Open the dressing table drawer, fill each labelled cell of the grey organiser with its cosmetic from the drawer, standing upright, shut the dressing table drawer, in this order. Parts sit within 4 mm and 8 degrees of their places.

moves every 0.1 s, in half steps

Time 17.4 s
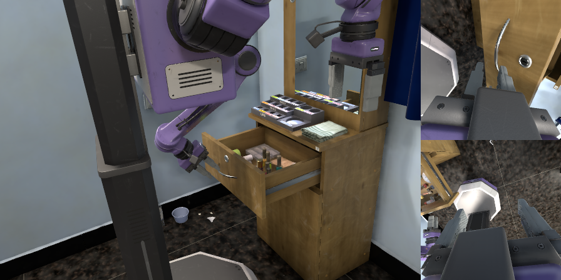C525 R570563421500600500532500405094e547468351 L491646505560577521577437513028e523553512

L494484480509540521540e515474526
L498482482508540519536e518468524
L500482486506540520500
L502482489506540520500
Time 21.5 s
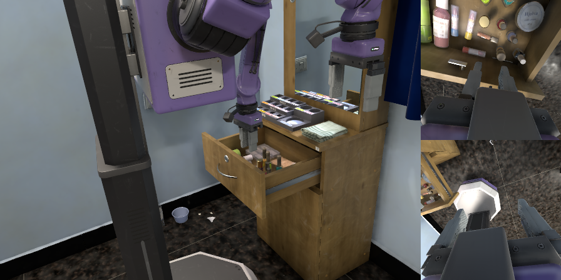C525 R570563421500600500532500405094e547468351 L523630506500600500555500417033e533491510

L518562462
L513540480500498500500
hold
hold
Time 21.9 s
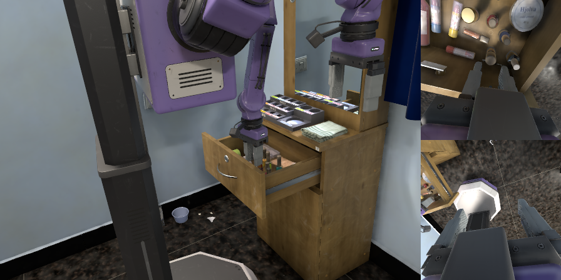C525 R570563421500600500532500405094e547468351 L526638501500600500558500418033e535500505

hold
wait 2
L501522502
L499544503
L498562501
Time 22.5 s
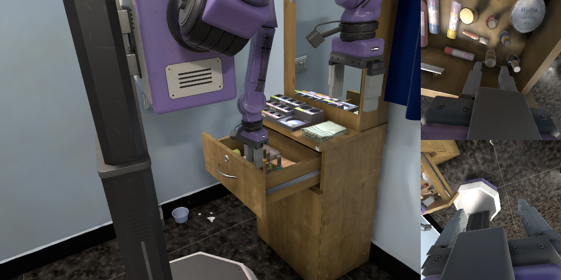C525 R570563421500600500532500405094e547468351 L526641501500600500558500418033e536503505

L498562501
L500552500
L500540500
L500522500
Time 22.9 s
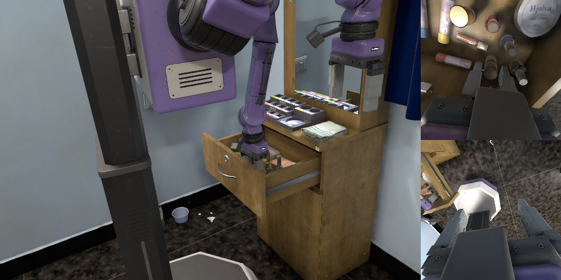C525 R570563421500600500532500405094e547468351 L526651501500600500558500418033e536513505

hold
hold
L500500500499500498467
hold
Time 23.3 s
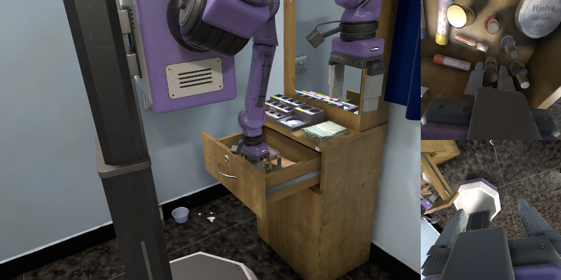C525 R570563421500600500532500405094e547468351 L525653501500600500558500418022e536514505

hold
hold
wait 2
L503478505
L508452512
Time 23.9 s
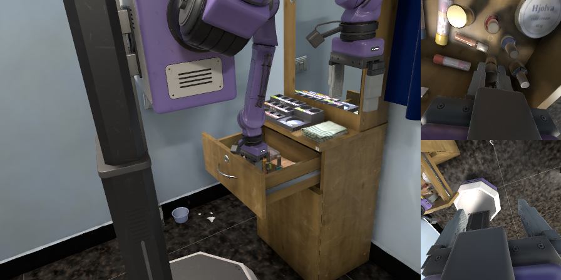C525 R570563421500600500532500405094e547468351 L526652501501600500558500418022e536514506

L517420527
L525404539
L535396554501498502500
L541398564
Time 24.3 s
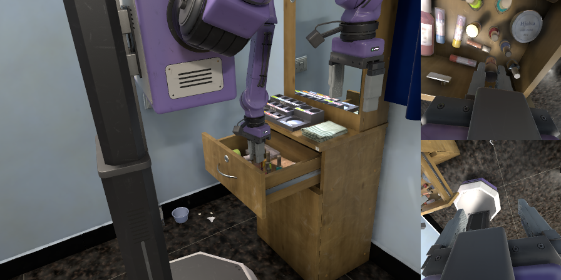C525 R570563421500600500532500405094e547468352 L530636507501600500558500418022e535498511

L545402573
L547408579500498500500
L551414586
L552420590500498500500
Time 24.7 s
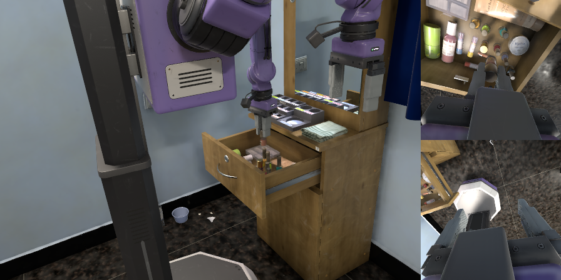C525 R570563421500600500532500405094e547468351 L538619521500600500559500419022e528481519

L555428595
L555436600500498500500
L556444604
L555450607
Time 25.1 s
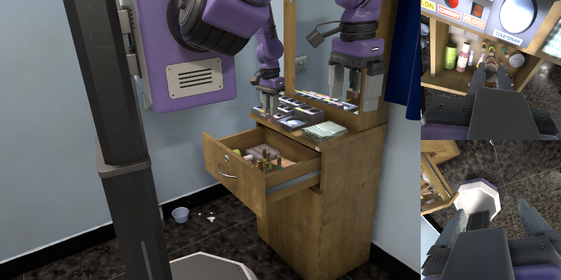C525 R570563421500600500532500405094e547468351 L547607538500600500560500420022e521473528

L558460610500498500500
L557470613
L557484613
L554494608
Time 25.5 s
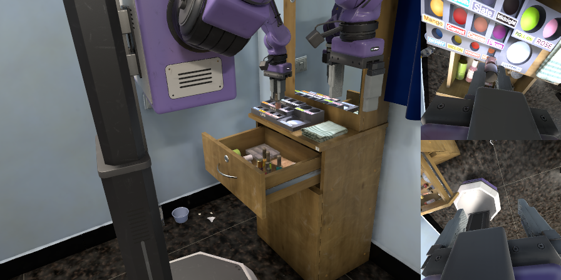C525 R570563421500600500532500405094e547468351 L558601558500600499560499420022e519475537

L542508587502498499500
L530518564
L515516533
hold
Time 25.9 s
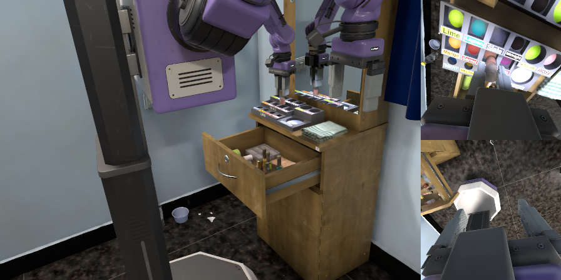C525 R570563421500600500532500405094e547468351 L564604571500600500561500421022e519483543

hold
L499500498
hold
hold
L499504498501500502500
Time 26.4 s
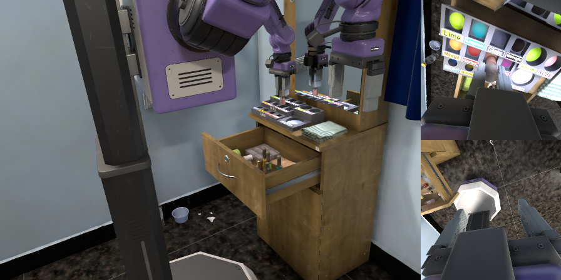C525 R570563421500600500532500405094e547468351 L564604572500600500561500421022e519483543

L499506498
L501510497
L500512500
L500514500
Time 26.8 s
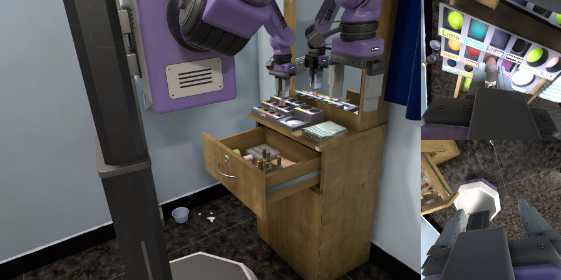C525 R570563421500600500532500405094e547468351 L564605571499600500561501421022e520485543

L500514500
L500514500
L500514500
L500512500500500500511
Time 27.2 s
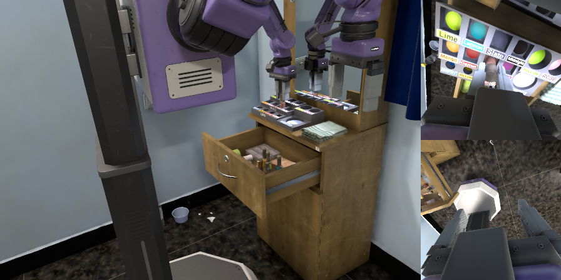C525 R570563421500600500532500405094e547468351 L564608571500600500561501421022e521487543

L500510500
hold
hold
hold
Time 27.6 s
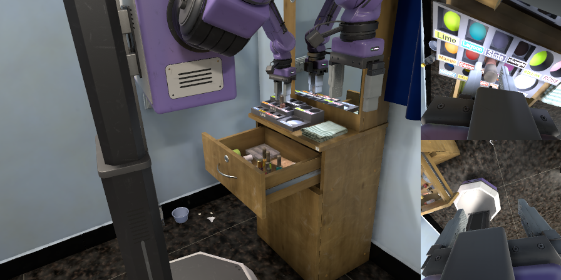C525 R570563421500600500532500405094e547468351 L564609571500600500561501421033e521488543

L488498489
L471498478
L449508462
L431520449500502500500
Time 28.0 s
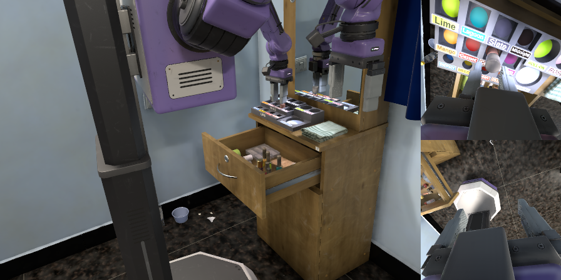C525 R570563421500600500532500405094e547468351 L558610567500600500561501421033e521485543

L417536442500506500500
L411546441498510501500
L411556444498514501500
L415566446498514501500
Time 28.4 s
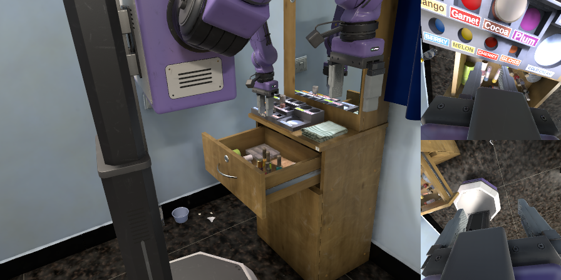C525 R570563421500600500532500405094e547468351 L543618557500600500556500417033e520483542

L419576452498516501500
L426586460498516501500
L438596471498516501500
L452602481500514500500
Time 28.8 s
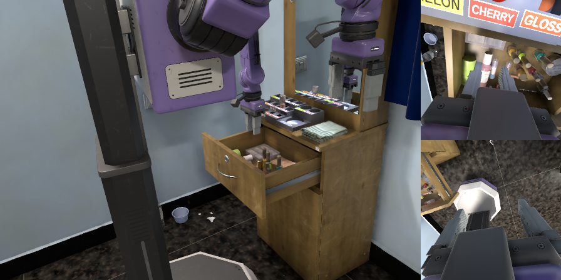C525 R570563421500600500532500405094e547468351 L530634550499600499548500412033e523494545

L470592491500512500500
L483576496500508500500
L493544500
L497520499500502500500
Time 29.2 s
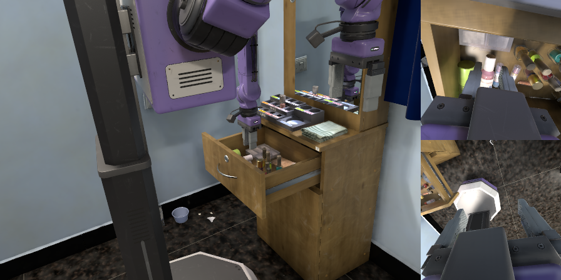C525 R570563421500600500532500405094e547468351 L527647549499600499543500410033e524507546

hold
hold
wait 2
L500522500
L500544500
